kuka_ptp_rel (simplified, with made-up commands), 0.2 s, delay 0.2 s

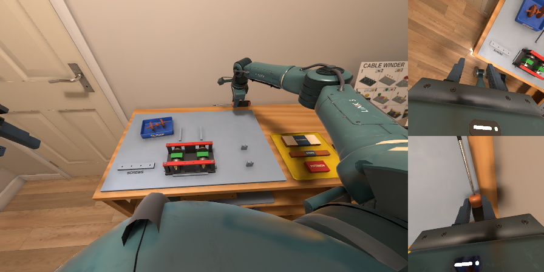R joints 88 36 -101 49 -94 69 121, 652 -378 81, 23 -12 -97, 93 -26 25, 26. L joints 124 71 -100 123 100 -93 53, 392 291 278, 25 0 -97, 1 -100 0, 50. Torso joints 388. Base. Head -18 47. Camera 105 -25 496, 65 -21 -73, -31 -95 0

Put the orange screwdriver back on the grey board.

R: PTP_REL {A1 -0.96, A2 -0.43, A3 -0.01, A4 -0.81, A5 -0.03, A6 -0.90, A7 -0.20}
R: GRIP(0.9)
